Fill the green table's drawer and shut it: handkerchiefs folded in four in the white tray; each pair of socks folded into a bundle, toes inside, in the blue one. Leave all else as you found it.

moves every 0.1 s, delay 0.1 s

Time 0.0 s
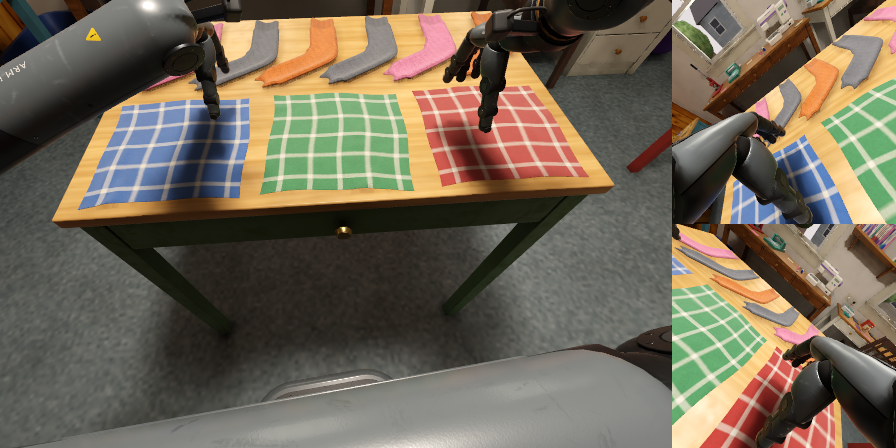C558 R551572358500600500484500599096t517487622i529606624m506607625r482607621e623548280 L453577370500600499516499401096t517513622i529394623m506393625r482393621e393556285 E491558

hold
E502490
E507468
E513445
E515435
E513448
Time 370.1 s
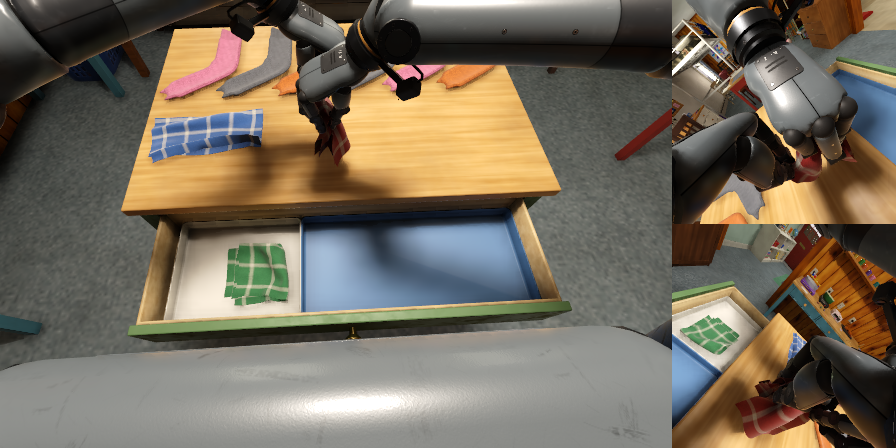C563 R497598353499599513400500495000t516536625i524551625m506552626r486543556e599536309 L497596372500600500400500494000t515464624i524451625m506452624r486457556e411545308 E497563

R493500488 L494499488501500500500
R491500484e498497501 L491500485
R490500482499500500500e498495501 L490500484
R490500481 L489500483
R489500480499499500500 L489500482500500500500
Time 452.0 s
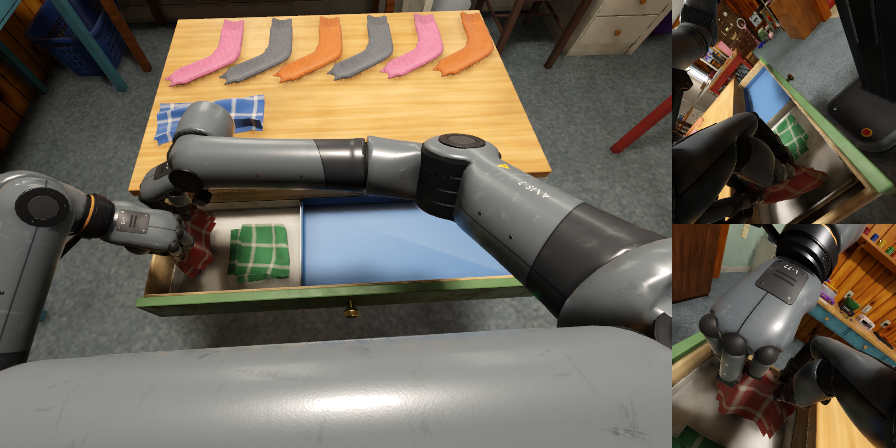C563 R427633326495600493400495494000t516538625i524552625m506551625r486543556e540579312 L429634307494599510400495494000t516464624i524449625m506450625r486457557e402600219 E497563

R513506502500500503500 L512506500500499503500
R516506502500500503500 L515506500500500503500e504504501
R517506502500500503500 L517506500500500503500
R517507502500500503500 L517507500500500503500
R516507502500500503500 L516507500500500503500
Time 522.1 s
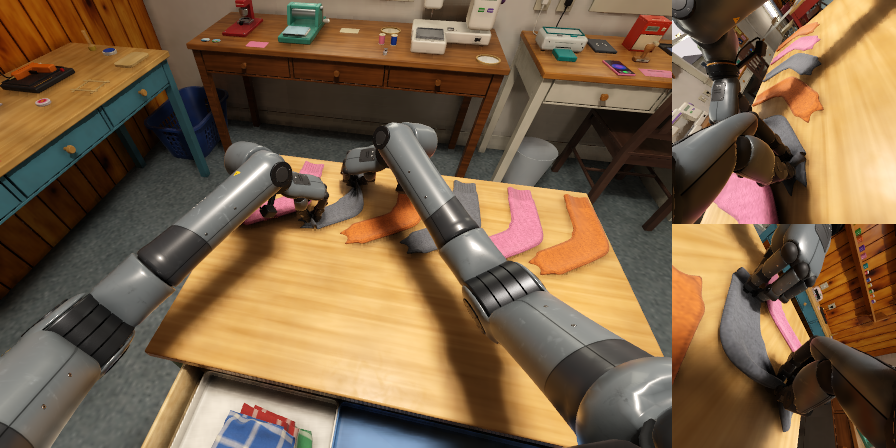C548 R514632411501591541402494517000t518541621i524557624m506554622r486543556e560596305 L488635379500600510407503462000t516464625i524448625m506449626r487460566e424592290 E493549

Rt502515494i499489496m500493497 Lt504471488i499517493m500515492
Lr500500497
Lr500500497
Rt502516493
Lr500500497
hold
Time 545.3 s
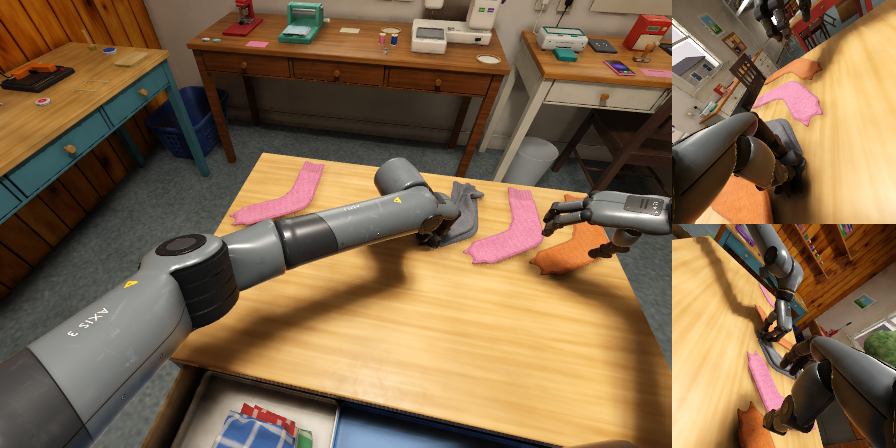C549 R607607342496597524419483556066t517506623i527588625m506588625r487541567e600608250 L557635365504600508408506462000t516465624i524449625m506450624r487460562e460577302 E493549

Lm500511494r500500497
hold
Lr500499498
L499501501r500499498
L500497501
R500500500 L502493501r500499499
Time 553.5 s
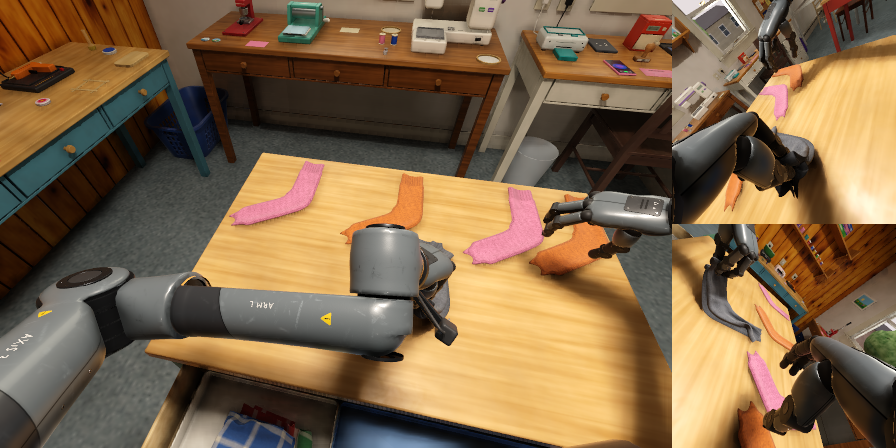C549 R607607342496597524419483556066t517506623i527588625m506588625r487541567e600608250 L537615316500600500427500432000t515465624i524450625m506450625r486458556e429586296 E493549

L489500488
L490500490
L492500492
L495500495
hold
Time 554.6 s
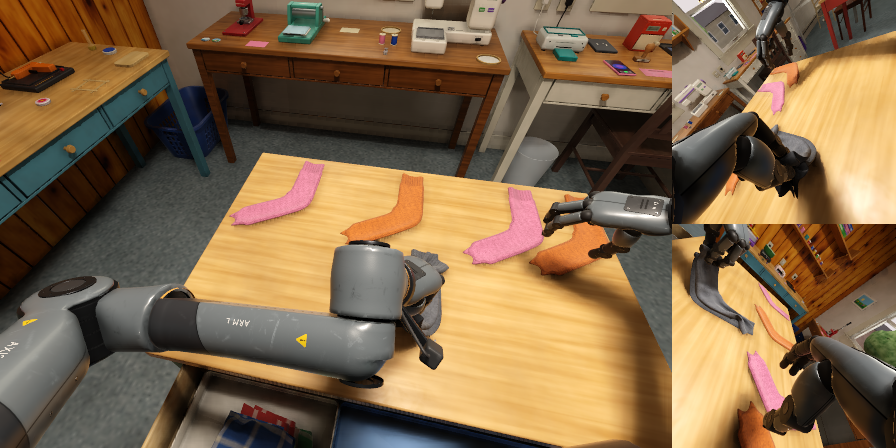C549 R607607342496597524419483556066t517506623i527588625m506588625r487541567e600608250 L532615311499600499428499431000t515465624i524450625m506450625r486458556e425587293 E493549

L508499508497495503500
L508500510497494503500
L508499510497494503500
L509499510497494503500
L509500511496493503500
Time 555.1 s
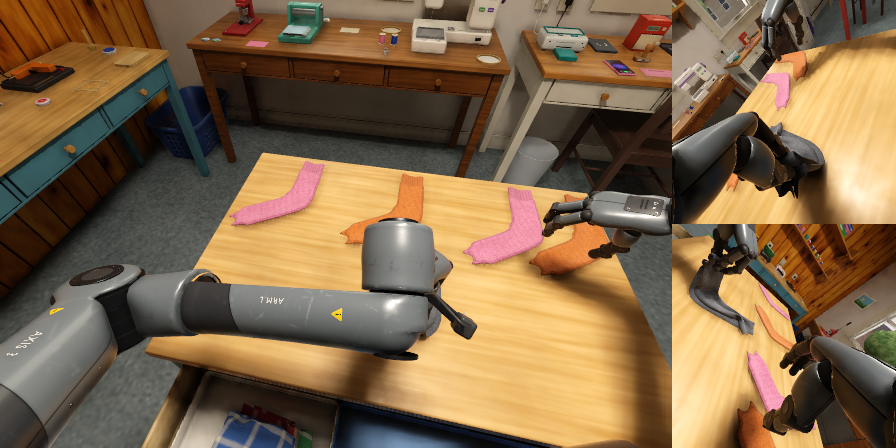C549 R607607342496597524419483556066t517506623i527588625m506588625r487541567e600608250 L536615315494600493435491424000t515465624i524450625m506450624r486458556e433586297 E493549

L509500512496492503500
L508501512496492503500
L508503512496492502500
L508505513496492502500
L507507513496492502500
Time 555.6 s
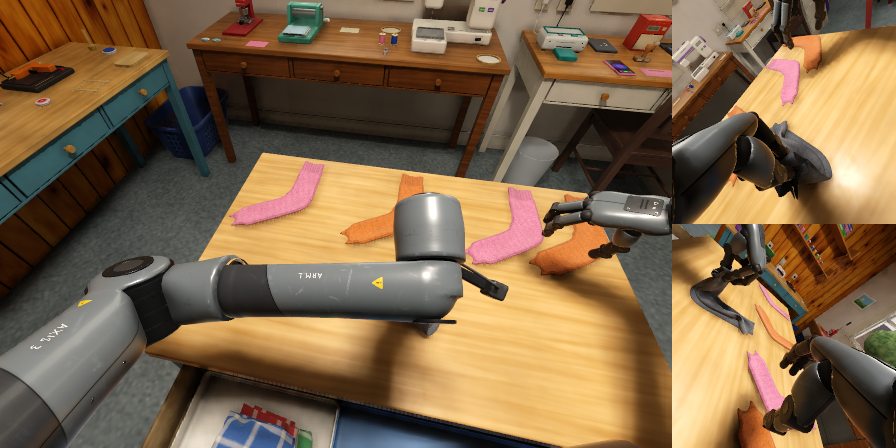C549 R607607342496597524419483556066t517506623i527588625m506588625r487541567e600608249 L541616321490598484448481417000t515465624i524450625m506450624r486458556e442584299 E493549

L507508513496491502500
L506509514497491502500
L506509514497492502500
L505510513496493502500
L505510512496493502500
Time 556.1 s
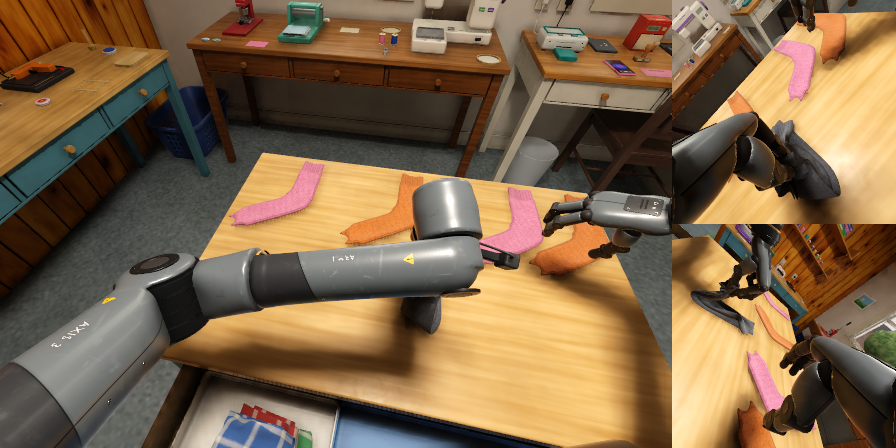C549 R607607342496597524419483556066t517506623i527588625m506588625r487541567e600608250 L545621329489596473463471412000t515465624i524450625m506450624r486458556e452583299 E493549

L504511512496493501500
L504512512497494501500
L504512511497495501500
L503512510497495501500e508496501
L502511509498495500500e506494503
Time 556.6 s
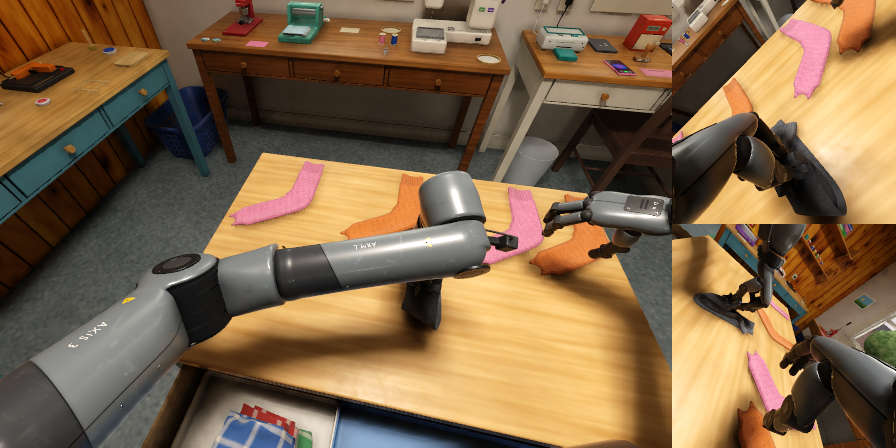C549 R607607342496597524419483556066t517506623i527588625m506588625r487541567e600608249 L547627334490594466473465410000t515465624i524450625m506450624r486458556e457583299 E493549

L501509508498496500500e504494502
Li499514494e503496502
L500501501
L500500500
hold
hold
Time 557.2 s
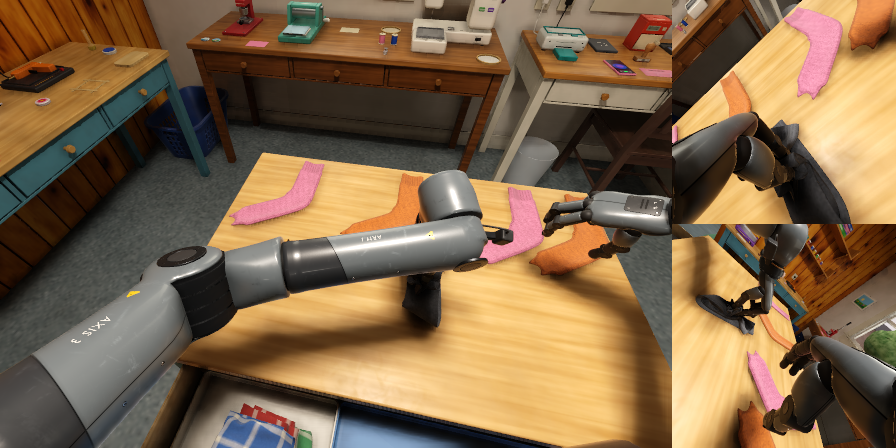C549 R607607342496597524419483556066t517506623i527588625m506588625r487541567e600608250 L547630337491593464477462410000t515465624i524451624m506450624r486458556e459580300 E493549

L500501498501500500500
L499501495
L499501493502500500500
L499501493
L499502494501500500500
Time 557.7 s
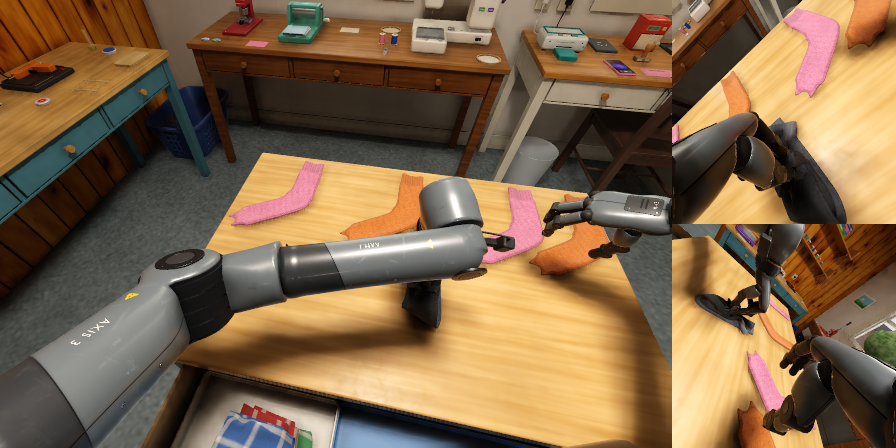C549 R607607342496597524419483556066t517506623i527588625m506588625r487541567e600608250 L547630334491594466477465409000t515465624i524451624m506450624r486458556e458581300 E493549

L499502495501500500500
hold
L500500498
hold
hold
hold
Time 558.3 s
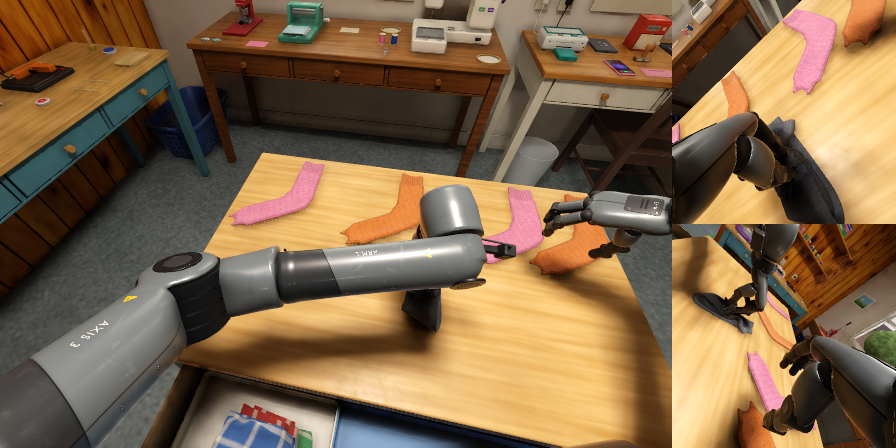C549 R607607342496597524419483556066t517506623i527588625m506588625r487541567e600608250 L547631333491594467477465409000t515465624i524451624m506450624r486458556e457582299 E493549

Lm500511494
Lt504478492i499508497m500506496r500500501
Lt503496497i501492500m500491499r500501505
Lt502513499i502479501m500479500r500503507
Lt502518499i502477500m500476500r500501506
Lt501520501i502482499m500481501r500500506
Lt500510500i501489499m500491500r500500504
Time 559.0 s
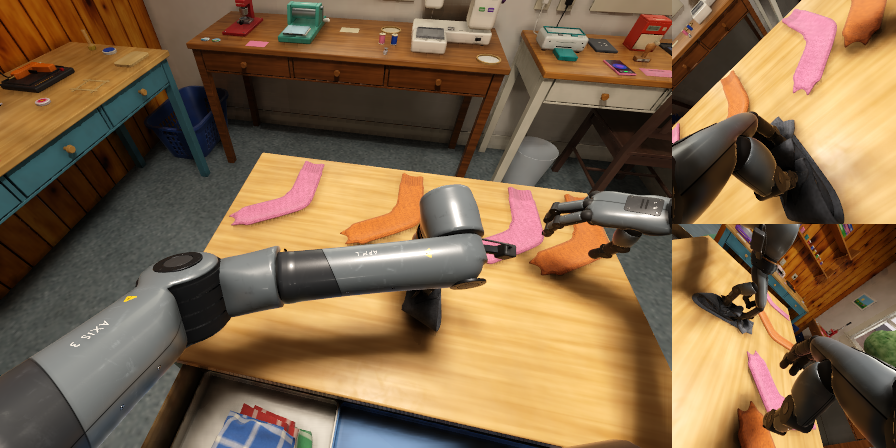C549 R607607342496597524419483556066t517506623i527588625m506588625r487541567e600608250 L547631333491594467477465409031t517477623i526431625m506429624r487460563e457582299 E493549

Lt500503500m500498500
Li500498500
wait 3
L500500501
hold
L500499501
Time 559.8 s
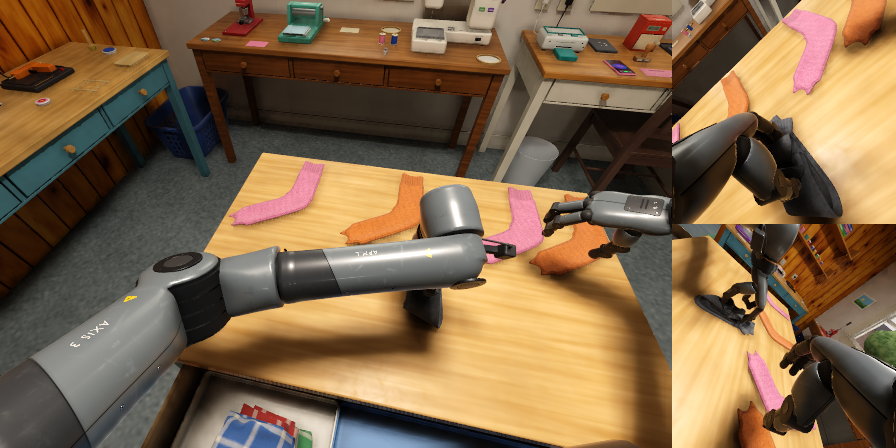C549 R607607342496597524419483556066t517506623i527588625m506588625r487541567e600608250 L547631333491594467477465409042t517483623i526424624m506424624r487460567e457582299 E493549

L500498501
L500498501
L500497501
L500496501
L500494501
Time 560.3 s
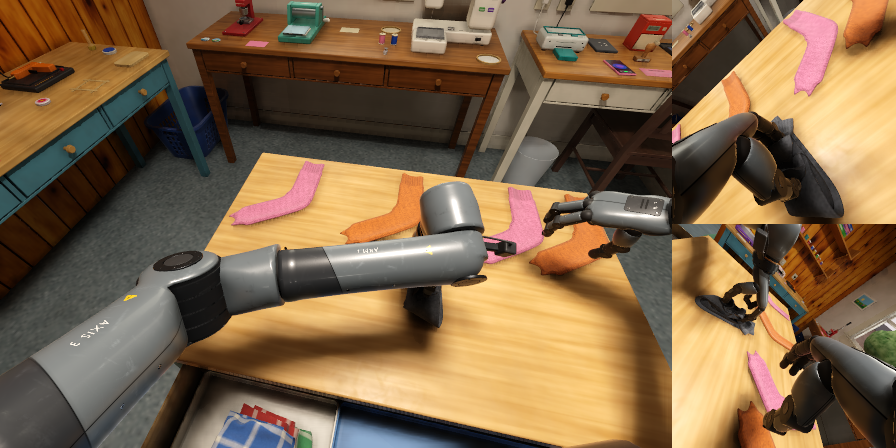C549 R607607342496597524419483556066t517506623i527588625m506588625r487541567e600608250 L547630334491594467477465409042t517483623i526424624m506424624r487460567e457582299 E493549

L500492501
L500491500502500499500
L500489499503501499500
L499488497504502499500
L499486495506503498500
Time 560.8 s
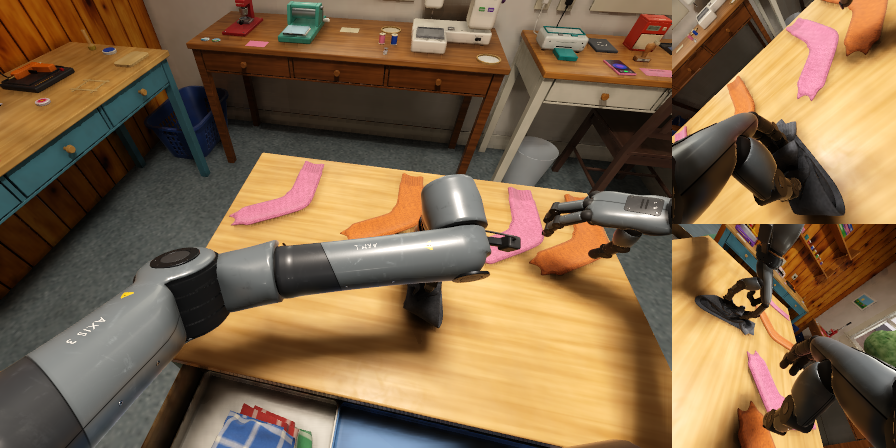C549 R607607342496597524419483556066t517506623i527588625m506588625r487541567e600608250 L547626334492595469476468408042t517483623i526424624m506424624r487460567e457581300 E493549

L498489494506504498500
L498494494506505498500
L498497493506506498500
L498499490505506498500
L497500488505506498500
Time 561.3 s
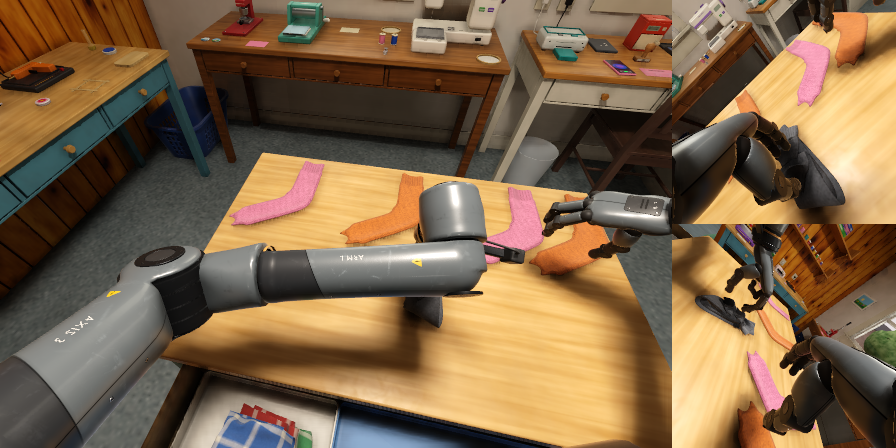C549 R607607342496597524419483556066t517506623i527588625m506588625r487541567e600608250 L546621331494598481467480408042t517483623i526424624m506424624r487460567e450582300 E493549

L496499487505507498500
L495499486505507498500
L494500485505507498500
L494501485504506498500
L495500485504505498500e487501499
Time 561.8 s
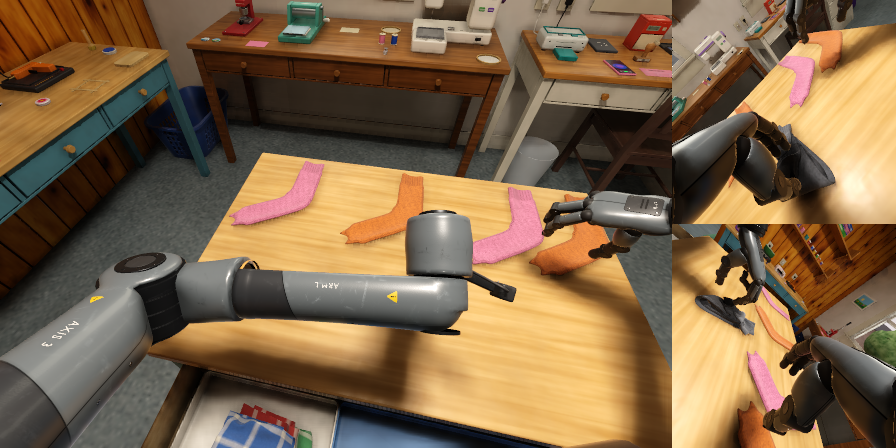C549 R607607342496597524419483556066t517506623i527588625m506588625r487541567e600608250 L544621324496600492455491411042t517483623i526424624m506424624r487460567e443584299 E493549

L496500486503505498500
L496500488503504498500
L497500492502503499500
L498500496
hold
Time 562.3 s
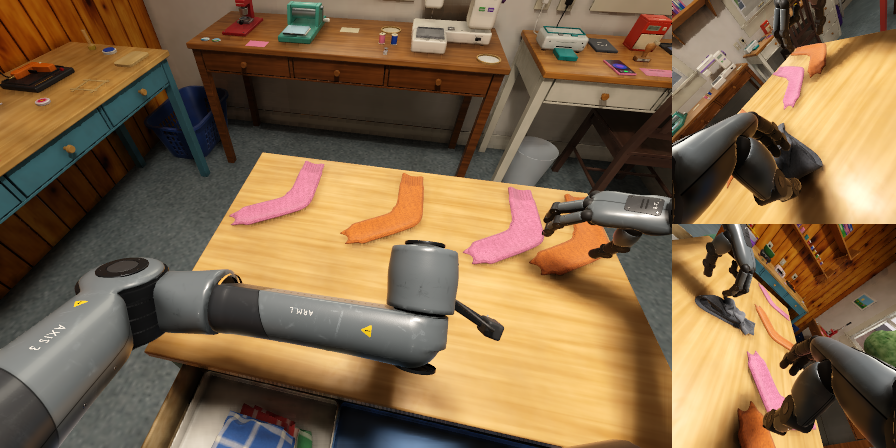C549 R607607342496597524419483556066t517506623i527588625m506588625r487541567e600608250 L542621318498600497448497414042t517483623i526424624m506424624r487460567e439584299 E493549

hold
L499500497499499501500
L497501493498498501500
L496501491497497501500
L495502492497497501500
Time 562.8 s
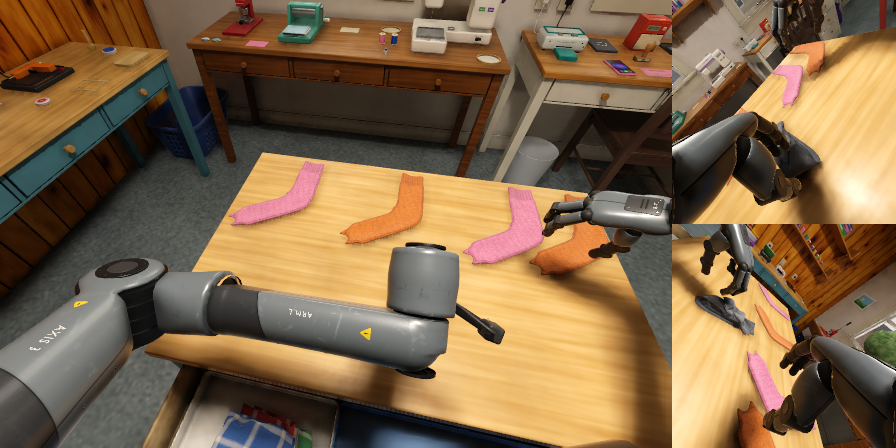C549 R607607342496597524419483556066t517506623i527588625m506588625r487541567e600608250 L541621317498600496450495414042t517483623i526424624m506424624r487460567e439585298 E493549

L495502493497497502500
L495504494497496502500
L497504496497496502500
L497505497496496502500
L498505499496496502500
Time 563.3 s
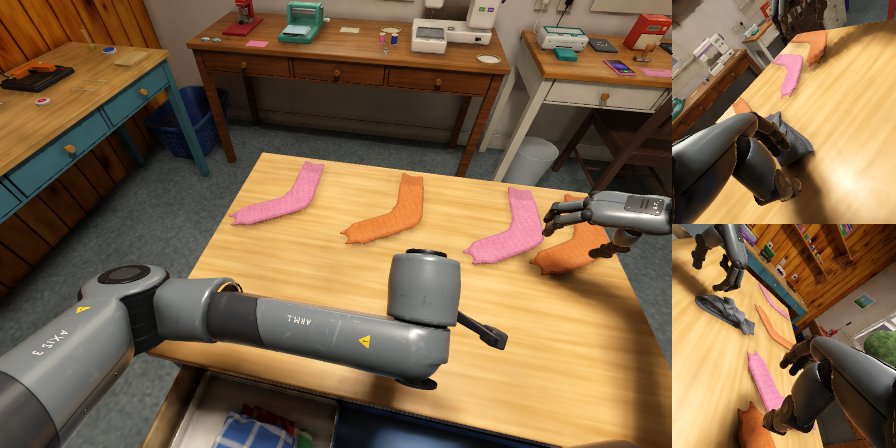C549 R607607342496597524419483556066t517506623i527588625m506588625r487541567e600608250 L539623313495599490456489411042t517483623i526424624m506424624r487460567e439587297 E493549

L498506500496496502500
L500508504496496502500
L501509508496496502500
L501507512497496501500
L502503514499497500500
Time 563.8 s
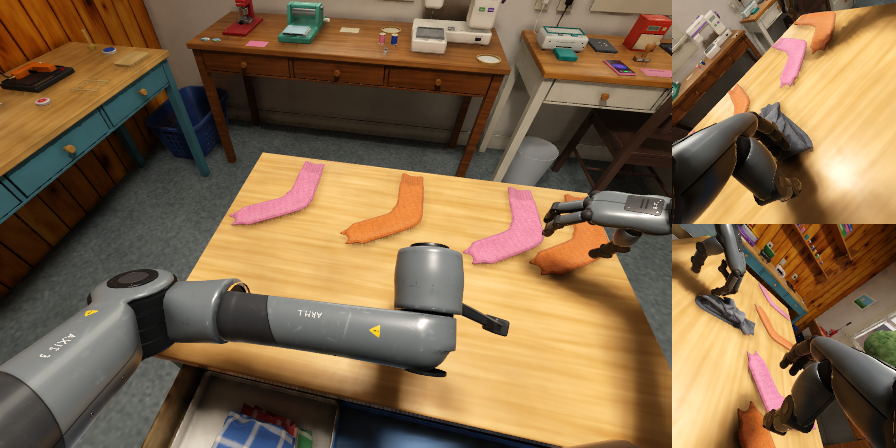C549 R607607342496597524419483556066t517506623i527588625m506588625r487541567e600608250 L538627315492598481464480409042t517483623i526424624m506424624r487460567e442588297 E493549

L504500515500498500500
L505499515500498500500
L505499516500498500500
L505499517
L505499518501499500500
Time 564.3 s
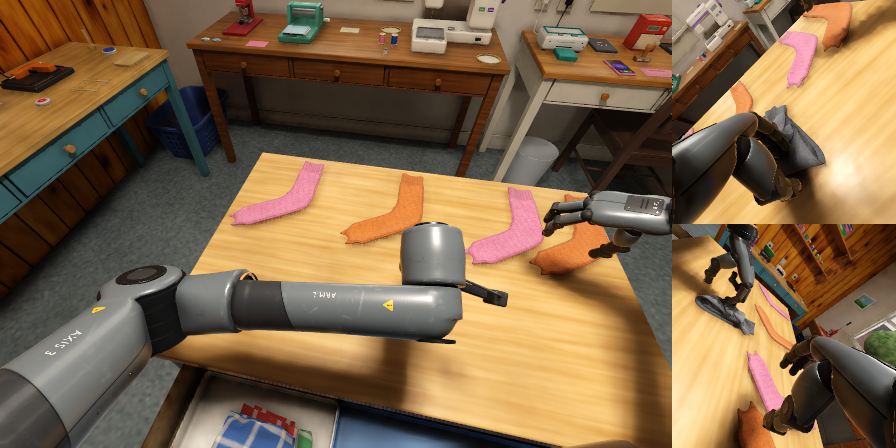C549 R607607342496597524419483556066t517506623i527588625m506588625r487541567e600608250 L541627323493598480468479408042t517483623i526424624m506424624r487460567e446586298 E493549

L504499519e506492505
L504499519
L505498519
L505498516
L503497511
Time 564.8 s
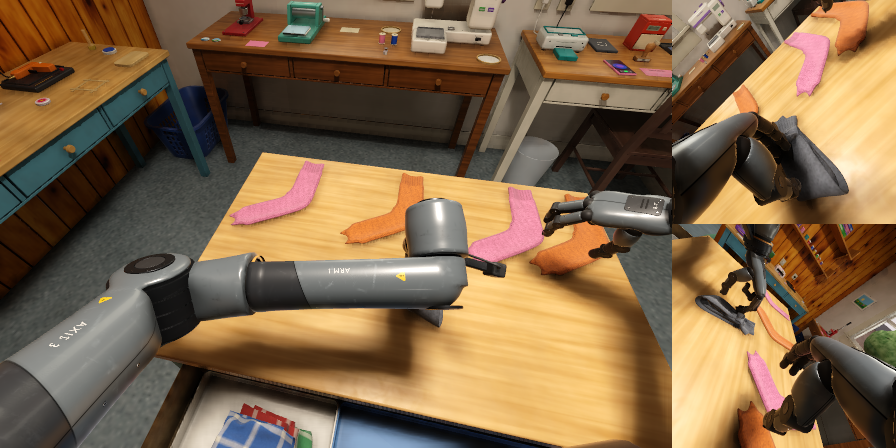C549 R607607342496597524419483556066t517506623i527588625m506588625r487541567e600608250 L543627332493598480468479408042t517483623i526424624m506424624r487460567e449583300 E493549

L502492506501501499500
L502486502502502499500
L501484500503503499500
L501487499503503499500
L500493498503503499500
